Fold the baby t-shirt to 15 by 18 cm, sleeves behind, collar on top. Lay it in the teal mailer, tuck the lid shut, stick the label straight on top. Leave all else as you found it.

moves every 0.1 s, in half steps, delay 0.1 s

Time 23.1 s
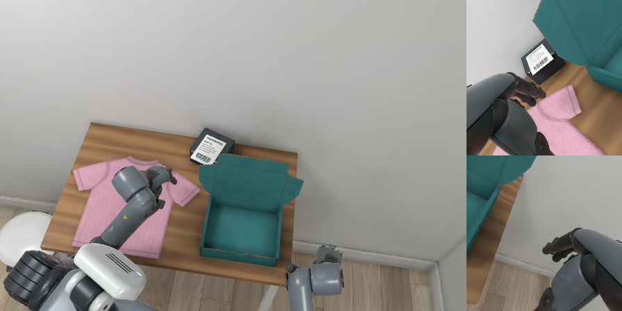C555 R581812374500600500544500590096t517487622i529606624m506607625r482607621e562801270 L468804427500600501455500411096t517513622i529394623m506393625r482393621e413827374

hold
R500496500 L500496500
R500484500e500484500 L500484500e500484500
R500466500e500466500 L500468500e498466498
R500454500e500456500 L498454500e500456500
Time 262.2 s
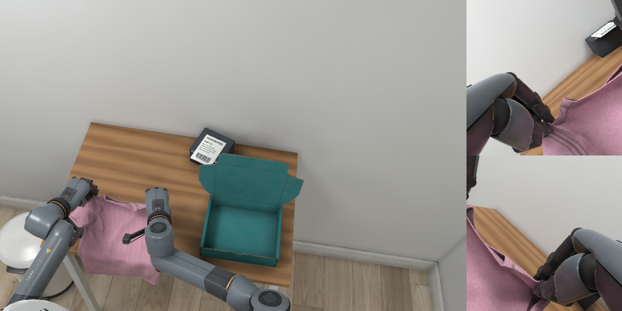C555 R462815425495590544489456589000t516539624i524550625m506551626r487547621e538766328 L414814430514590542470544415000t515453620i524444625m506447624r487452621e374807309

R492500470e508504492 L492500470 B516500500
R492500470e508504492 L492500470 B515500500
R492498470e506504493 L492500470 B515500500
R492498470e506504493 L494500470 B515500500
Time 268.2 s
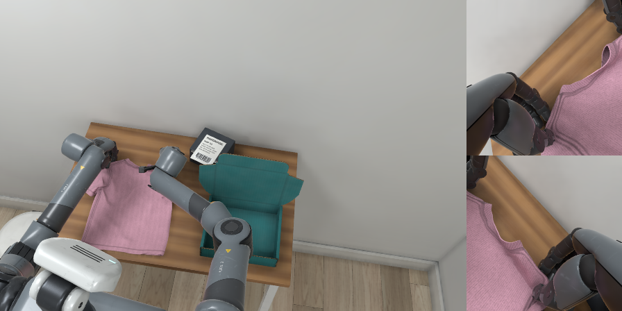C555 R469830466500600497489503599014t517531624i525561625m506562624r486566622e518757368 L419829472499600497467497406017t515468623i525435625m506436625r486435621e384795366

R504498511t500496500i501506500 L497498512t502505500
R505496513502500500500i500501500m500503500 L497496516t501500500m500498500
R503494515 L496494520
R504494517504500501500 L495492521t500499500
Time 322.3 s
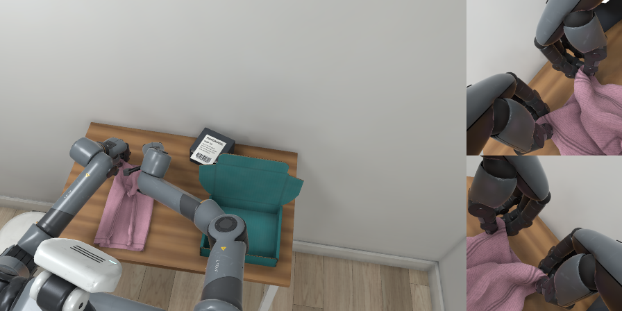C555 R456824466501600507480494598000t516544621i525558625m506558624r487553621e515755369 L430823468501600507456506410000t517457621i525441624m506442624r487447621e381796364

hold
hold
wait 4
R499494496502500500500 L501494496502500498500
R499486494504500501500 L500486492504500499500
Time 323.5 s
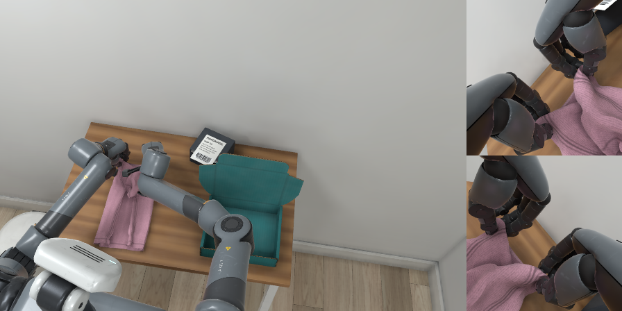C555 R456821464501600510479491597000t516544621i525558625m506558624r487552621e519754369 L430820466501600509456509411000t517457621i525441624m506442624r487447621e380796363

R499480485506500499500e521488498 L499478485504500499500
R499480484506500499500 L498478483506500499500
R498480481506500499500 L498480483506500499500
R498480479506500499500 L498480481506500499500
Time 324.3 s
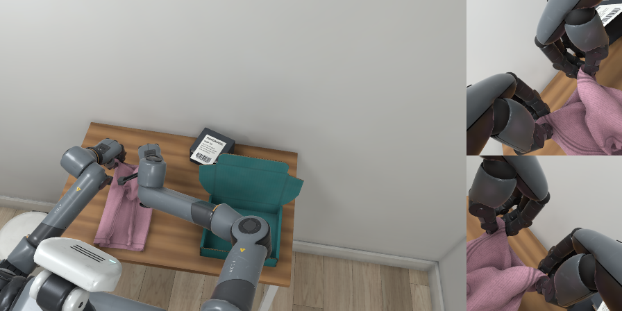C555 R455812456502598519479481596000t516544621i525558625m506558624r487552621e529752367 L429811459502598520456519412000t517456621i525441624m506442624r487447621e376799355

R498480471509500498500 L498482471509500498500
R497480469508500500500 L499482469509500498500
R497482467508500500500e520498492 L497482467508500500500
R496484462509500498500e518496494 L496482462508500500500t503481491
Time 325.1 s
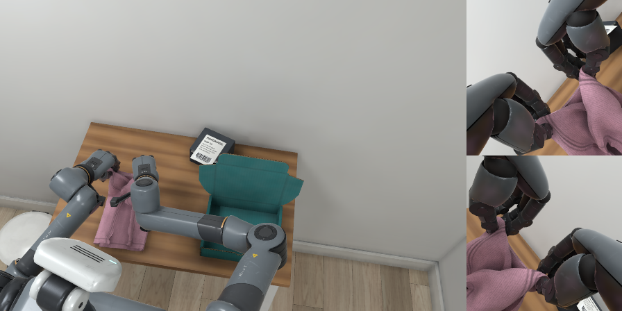C555 R453804441504594535479467592000t516544621i525558625m506558624r487552621e538753362 L428803443504594535457533416000t517456621i525441624m506442624r487447621e371803337

R496504462511500498500 L496502462511500498500
R496508462511500498500 L496508462511500498500
R496510464513500499500 L496512462513500499500
R496514464513500499500e504516491 L497514465513502499500i499516494
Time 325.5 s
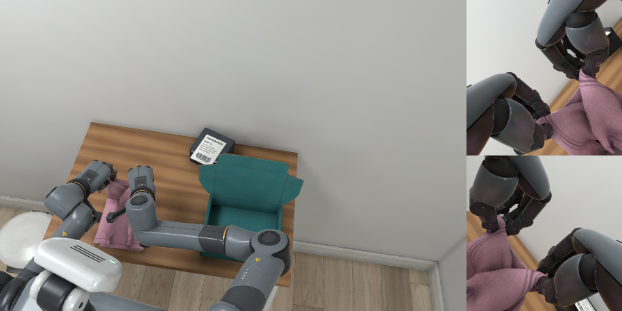C555 R452805433505590543479459589000t516544621i525559625m506558624r487552621e540757359 L427803435505590543457540419000t517456621i525441624m506442624r487447621e370804324

R497518465513500499500e502516492 L497516467513500499500
R497518467513500499500 L495518466513500499500
R497518469513500499500 L497518467513500499500m500509497
R497520469513500499500 L499518469513500499500
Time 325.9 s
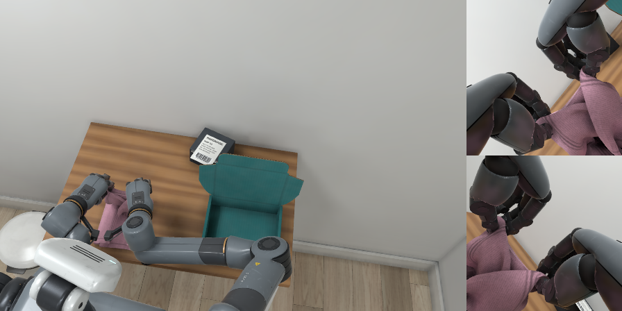C555 R452808426506586550478452585000t516544621i525559625m506558624r487552621e540760358 L426807429506586550457548423000t517456621i525441625m506442624r487447621e370803313

R498518471513500499500 L498518473513500499500
R497518475511500498500 L497518475511500498500t503480491m500509496r500501500
R497520477511500498500 L497520477511500498500i499517494
R499520477511500498500e493512496 L497520477511500498500
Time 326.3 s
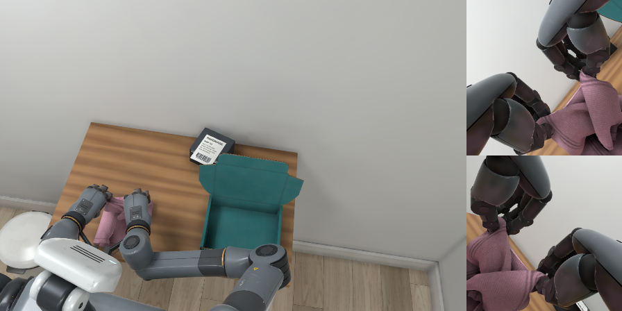C555 R451811420507581558477444580000t516544621i525559625m506558624r487552621e540765356 L426810423507581558458555428000t517456621i525441625m506443625r487448621e373801300

R498518479509500498500 L496520479511500498500i499517493
R498518481509500498500 L498518481511500498500t503479490r500501500
R498520483509500498500 L498518483508500500500i499517493m500510496
R499518484508500500500 L498518483506500499500
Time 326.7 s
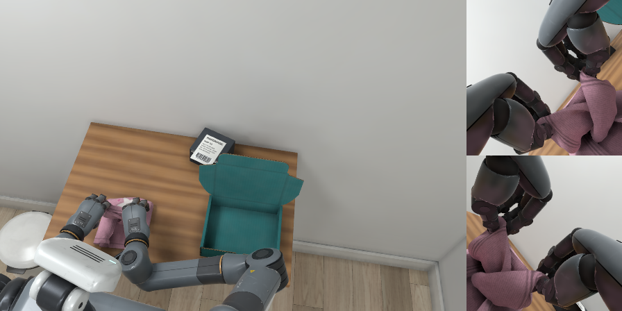C555 R451816415508576565476438575000t516545621i525559625m506558624r487552621e538769354 L425815418508575565459562433000t517456621i524442625m506443625r487449621e380798287

R499516485506500499500 L499518485506500499500
R499514487506500499500 L499514487506500499500
L500508492504500499500
R500502498
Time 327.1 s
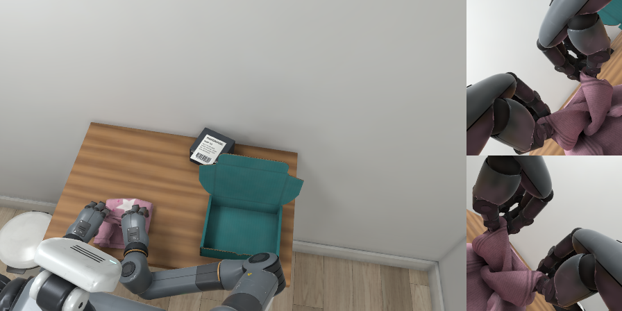C555 R450819412509572568476435572000t516545621i525559625m506558624r487552621e537772353 L425818415509573568459565436000t517456621i524442625m506443625r487449621e384796283

hold
hold
R500502498502500498500 L500502498502500498500
R499506494506500499500 L499504494504500499500
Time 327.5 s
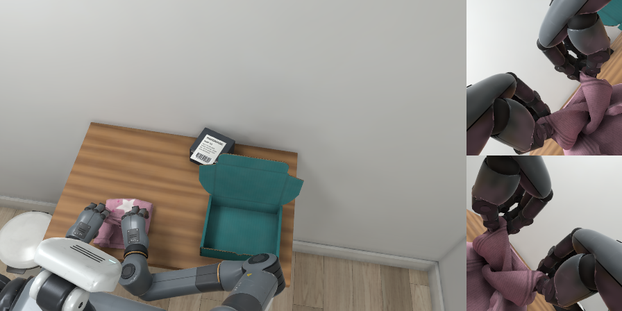C555 R450819412509572569476434572000t516545621i525559625m506558624r487552621e537772353 L425818415509572569459566437000t517456621i524442625m506443625r487449621e386796282

R500508492508500500500 L498506491508500500500
R500508490508500500500 L498508489508500500500
R499510487509500498500 L500510490509500498500
R499512487509500498500 L500510490511500498500
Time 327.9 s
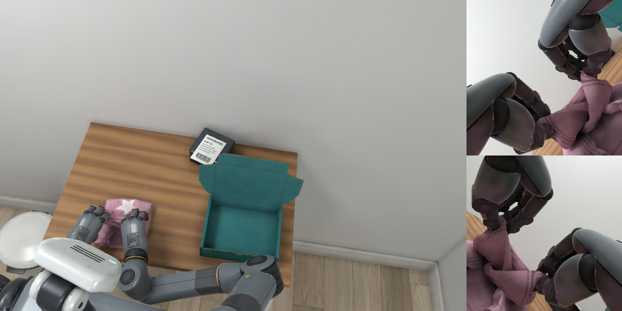C555 R450820411509568573476431568000t516545621i525559625m506558624r487552621e536773352 L425819413509568572459569440000t517456621i524442625m506443625r487449621e389795279

R501512488510500500500e490508500 L499512487510500500500
R501510488510500500500 L499512487510500500500
R498508489509500498500 L498510489509500498500m500510495
R498510489509500498500 L498510489509500498500e512494492
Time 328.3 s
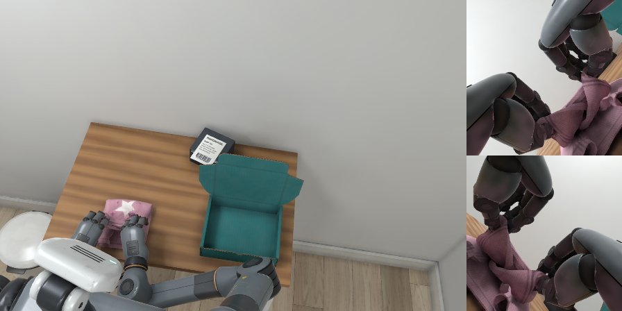C555 R450823408509562578475426563000t516545621i525559625m506558624r487552621e535775352 L424822411510562577460574446000t517456621i524442625m506443625r487449621e395793276

R500508492508500500500 L498508491509500498500e506496493
R500506492506500499500 L500506492506500499500e503496497
L501504496e500498498
R500502498
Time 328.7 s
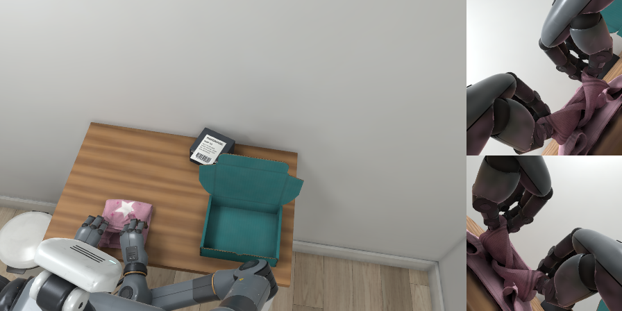C555 R450824406510557581474423558000t516545621i525559625m506558624r487552621e533778351 L424823409510557581461577450000t517456621i524442625m506443625r487449621e397792274

hold
hold
hold
R500498498t503518492i499485494m500493497r500501500 L499498496t503481492i499516494m500508496r500499500
R499498494498500502500t502505498i500494497m500500499r499507500 L497498493498500500500t502495497i500506496m500501497r499493500
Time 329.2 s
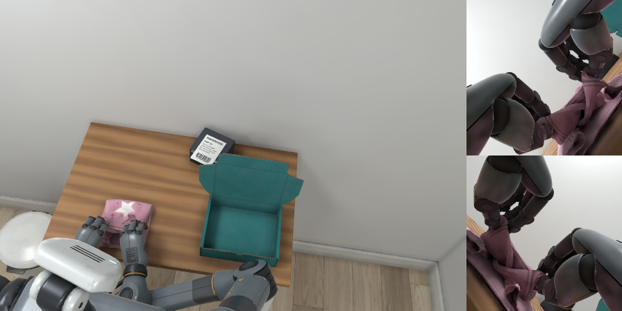C555 R450824406510558581474423558000t516545621i525559625m506558624r487552621e533778351 L424823408510557581461577450000t517456621i525442625m506443625r487449621e397791274

R500498490496500501500t501488502i501505499m500508500r499515501 L496498491494500501500t501512502i501495499m500492499r499487500
R501498488494500501500t500481502i501510499m500511500r499512500 L496498489492500500500t500519502i501490499m500489499r498483501e484492490
R501496488492500500500t500479502i501511500m500510500r499508499 L497496487492500500500t500520503i501489501m500489501r499489500e482490488
R501494488490500500500t500488501i501507500m500505500r500505499 L497496487489500502500t499512501i501493500m500494500r499494499
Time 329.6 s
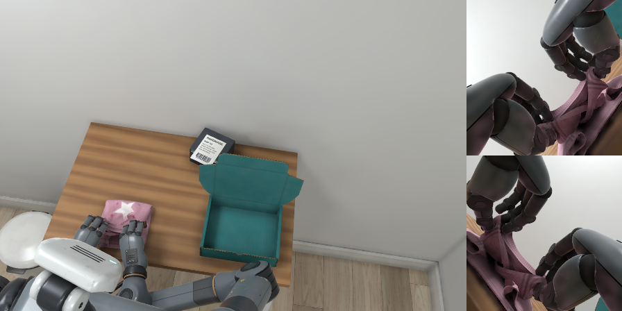C555 R450824404509561579475425561017t517532623i525565624m506566624r486564621e534778351 L424823406510561579461575447017t517468623i525435624m506435624r486435622e395790273

R501494488487500501500i500502500 L496494489489500502500t500504500i500498500r500498499
R501492488485500501500t500500501 L496492489487500501500
R503490488485500501500t500501500 L496490489483500502500t500499500
R502488490483500502500i500499501 L498488491483500502500
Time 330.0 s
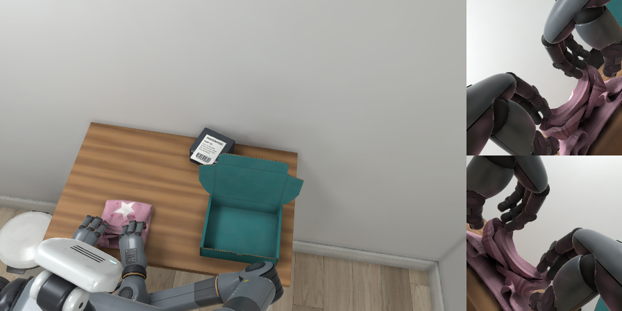C555 R450823401509568572475431568028t517524624i526569624m506569624r486568621e536777350 L423822404509568572460569440028t517475623i526431624m506431624r485431621e391788271

R500488492481500502500e512488503 L497486493483500502500
R502488492481500502500e511486505 L497486493481500502500
R501488494483500502500 L499488496483500502500
R501490494487502501500 L498490498485500501500m500501500e464502513
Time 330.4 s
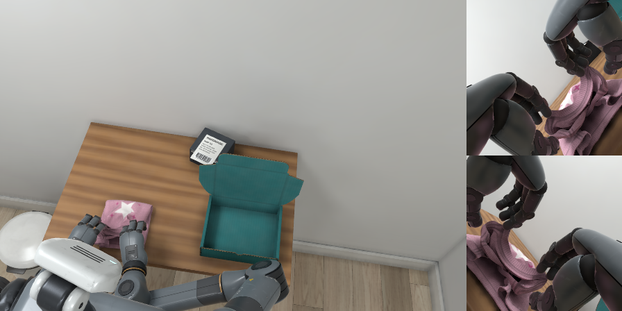C555 R450821398508578562476441577027t517525623i525568625m506569624r485568621e539774350 L422819402508578562458559431028t517475623i526431624m506431624r485431621e385787271

R501494496494502501500 L498494498492500500500e473500511
R498498498498500502500
R500500500
hold
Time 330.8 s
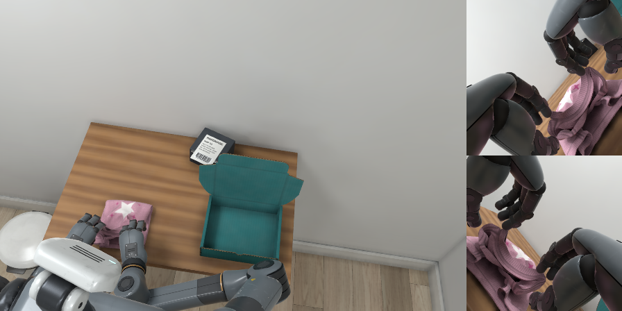C555 R450820398507581558477444580027t517525623i525568625m506569624r485568621e540774350 L422819401508581558458556428027t517475623i526431624m506432624r485431621e380788273

hold
R500500502 L502500502 B499500500
R501500506 L503500507 B497500500
R502500511 L502498509 B495500500
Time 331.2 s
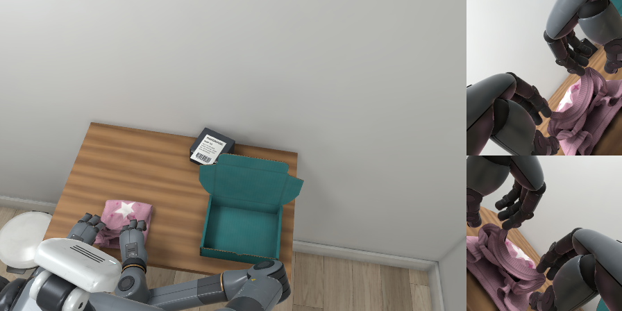C555 R450820398507581558477444580027t517525623i525568625m506569624r485568621e541773349 L422819401507581558458556428027t517475623i526431624m506432624r485431621e380788273

R503498513 L501498513 B493500500
R505498515 L504500517 B492500500
R506500520 L506500520 B490500500
R505500524 L506500522 B488500500
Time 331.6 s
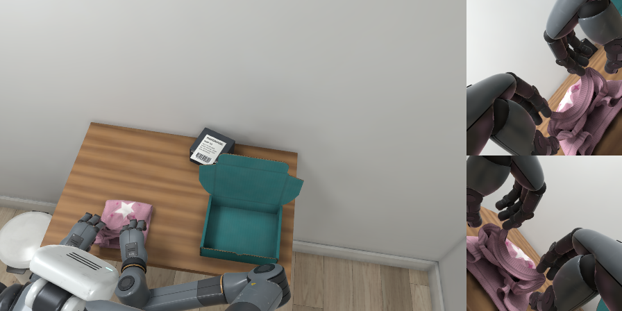C555 R451820398507581558478444580027t517525623i525568625m506569624r485568621e540772346 L422819402507581558458555428027t517475623i526431624m506432624r485431621e379791273

R507498524 L507498524 B487500500
R507498526e503488507 L507500526 B486500500
R508500530e502484509 L506500528 B485500500
R508500530 L506500530 B485500500
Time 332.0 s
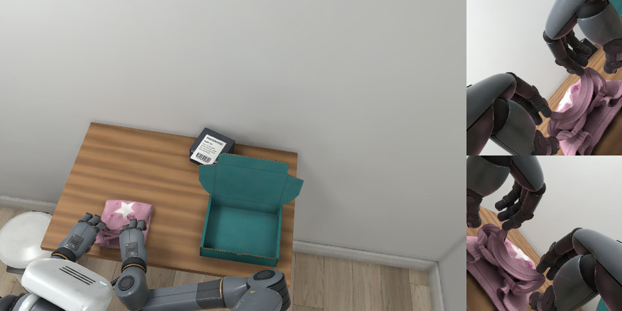C555 R450820398507581558478444580027t517525623i525568625m506569624r485568621e540771342 L422819401508581558458556428027t517475623i526431624m506432624r485431621e378795273

R508498530 L508500530 B485500499
R508498530 L510498531 B484500499
R508500528 L508500530 B484500500
R506500528 L506500528 B485500500
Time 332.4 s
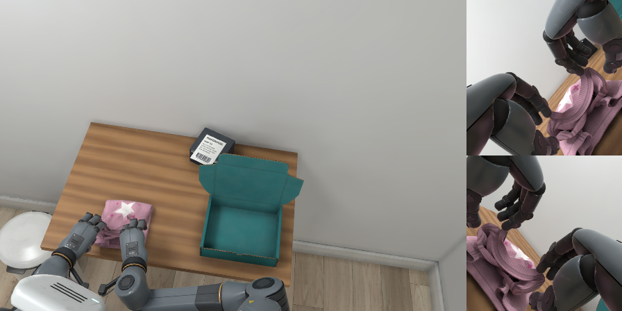C555 R451820398507581558478444580027t517525623i525568625m506569624r485568621e538768335 L422819402508581558458556428027t517475623i526431624m506432624r485431621e376800274

R506500528 L507498526 B486500500
R507500526e500488508 L507500526 B487500500
R507500522 L507500524 B488500500
R506500520 L506500522 B489500500
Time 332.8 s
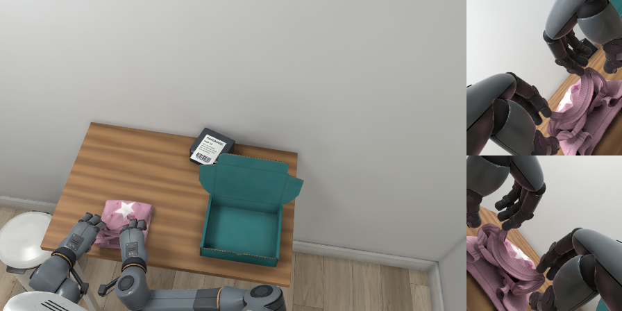C555 R451820398507581558478444580027t517525623i525568625m506569624r485568621e537767331 L422819402508581558458556428027t517475623i526431624m506432624r485431621e375803275

R504500517 L504500517 B490500500
R503500515 L503500513 B492500500
R504500511 L502500511 B494500500
R502500509 L502500509 B496500500
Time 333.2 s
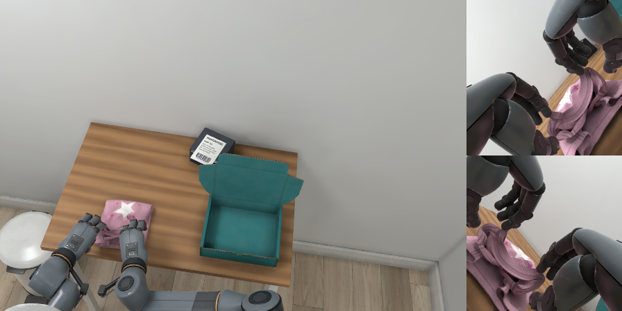C555 R451820398507581558478444580027t517525623i525568625m506569624r485568621e536766328 L422819401508581558458556428027t517475623i526431624m506432624r485431621e375804275

hold
hold
R500496500498500502500t500499500i500501499m500501500r500502500 L500496500496500499500t500502500i500498500m500498500r500498500
R502494500493502503500t500493500i501507499m500506500r499507500 L500494500492498498500t500507500i501493500m500492500r499493500e482500515
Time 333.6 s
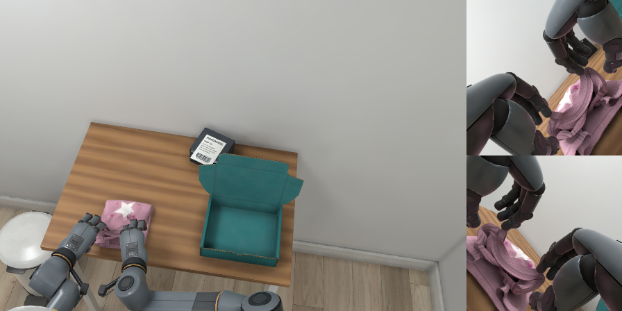C555 R451820398507581558478444580027t517525623i525568625m506569624r485568621e535766327 L422819401508581558458555428027t517475623i526431624m506432624r485431621e375804275

R502492500491502504500t500487500i501513500m500512500r499511500 L500492502490498498500t500513500i501488500m500487500r499489500
R502490500489502504500t500483500i502517500m500516500r499516500 L499490504490498500500t500517500i501484500m500484500r499484500
R502490502489502504500t500482500i502517500m500517500r498518500 L499490504488498499500t500518500i502483500m500483500r498482500
R502490502489502506500t500482500i502517500m500518500r499516500 L500490502486498497500t500518500i501485500m500482500r498482500
